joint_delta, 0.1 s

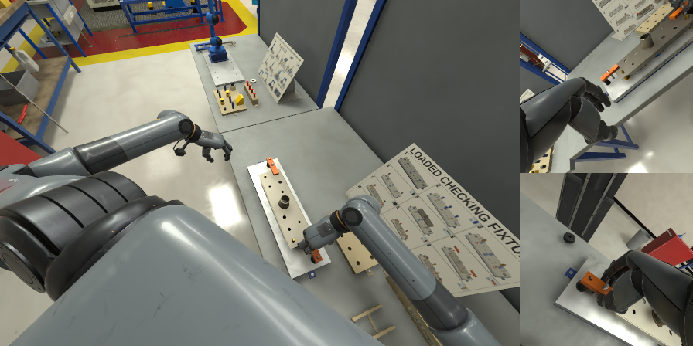R joints 24 35 -56 112 76 -86 -79, 323 -31 75, 0 0 -100, -80 60 0, 23, tips 17 28 123, 25 67 124, 6 67 124, -14 43 56. L joints -32 67 11 116 87 -49 -40, 397 427 145, 0 0 -100, -76 65 0, 40, tips 17 -19 123, 26 -75 124, 6 -75 124, -13 -40 67. Torso joints 837. Base. Camera 109 40 729, 46 31 -83, 56 -83 0

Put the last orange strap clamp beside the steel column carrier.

R502503504511504495507507t500494500i501505500m500505500r500500501 L500500500500500500500501t500500500i500499500m500499500r500500500
